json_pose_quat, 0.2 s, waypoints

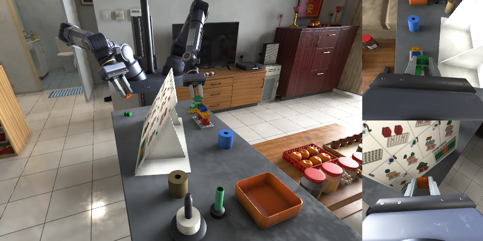R 623 -287 202, 45 32 -83, 59 -81 1, 31. L 625 47 127, 74 -18 -64, -23 -97 1, 31. Base. Camera 1443 -394 483, -81 35 -47, 40 91 -2
{"right": {"position": [0.623, -0.287, 0.202], "rotation": [0.086, -0.910, -0.298, -0.274], "gripper": 0.031}, "left": {"position": [0.625, 0.047, 0.127], "rotation": [0.053, 0.901, -0.105, 0.418], "gripper": 0.031}, "base": [0.000, 0.000, 0.000]}

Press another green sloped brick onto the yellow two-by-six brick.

{"right": {"gripper": 0.000}, "left": {"position": [0.643, 0.058, 0.119], "rotation": [0.027, 0.905, -0.058, 0.421], "gripper": 0.021}}
